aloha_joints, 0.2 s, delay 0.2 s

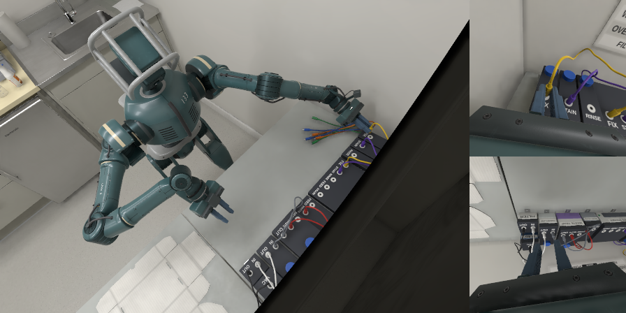R joints 86 44 -74 117 -115 84 -125, 505 -127 241, 55 15 -82, -27 96 0, 25. L joints 103 6 130 78 144 57 -118, 639 516 153, 90 6 -43, 7 -100 0, 11. Torso joints 337. Base. Camera 842 -210 1039, -50 27 -82, 69 70 -19
[1.805, 0.103, 2.276, 1.362, 2.521, 0.995, -2.055, 0.10, 1.505, 0.768, -1.286, 2.037, -2.004, 1.465, -2.176, 0.23, 0.337, 0.000, 0.000, 0.000]

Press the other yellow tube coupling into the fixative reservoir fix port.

[1.753, 0.113, 2.292, 1.298, 2.564, 0.970, -2.065, 0.00, 1.505, 0.768, -1.286, 2.036, -2.004, 1.464, -2.176, 0.23, 0.337, 0.000, 0.000, 0.000]
